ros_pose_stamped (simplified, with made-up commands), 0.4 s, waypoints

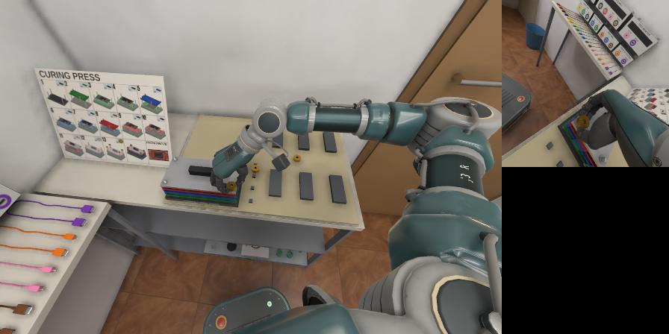R 407 -57 108, 1 0 -100, -5 100 0, 19, tips 14 31 123, 24 65 125, 6 65 125, -10 40 60, -21 40 54. Base. Head -17 53. Camera 124 -25 570, 57 -17 -80, -29 -96 0
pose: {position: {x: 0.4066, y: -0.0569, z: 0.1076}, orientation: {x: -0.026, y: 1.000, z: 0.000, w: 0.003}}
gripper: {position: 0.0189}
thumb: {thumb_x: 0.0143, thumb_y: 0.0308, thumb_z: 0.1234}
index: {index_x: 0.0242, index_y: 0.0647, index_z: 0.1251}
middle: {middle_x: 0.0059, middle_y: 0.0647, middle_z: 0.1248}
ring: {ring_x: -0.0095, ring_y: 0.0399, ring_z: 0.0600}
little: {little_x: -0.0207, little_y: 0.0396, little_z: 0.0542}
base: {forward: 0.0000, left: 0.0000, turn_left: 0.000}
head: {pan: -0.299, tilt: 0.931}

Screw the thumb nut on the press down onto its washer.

pose: {position: {x: 0.4047, y: -0.0563, z: 0.1083}, orientation: {x: 0.297, y: 0.955, z: 0.005, w: 0.002}}
gripper: {position: 0.0044}
thumb: {thumb_x: 0.0169, thumb_y: 0.0435, thumb_z: 0.1196}
index: {index_x: 0.0229, index_y: 0.0576, index_z: 0.1231}
middle: {middle_x: 0.0054, middle_y: 0.0577, middle_z: 0.1217}
ring: {ring_x: -0.0096, ring_y: 0.0399, ring_z: 0.0577}
little: {little_x: -0.0210, little_y: 0.0406, little_z: 0.0519}
base: {forward: 0.0000, left: 0.0000, turn_left: 0.001}
head: {pan: -0.297, tilt: 0.931}
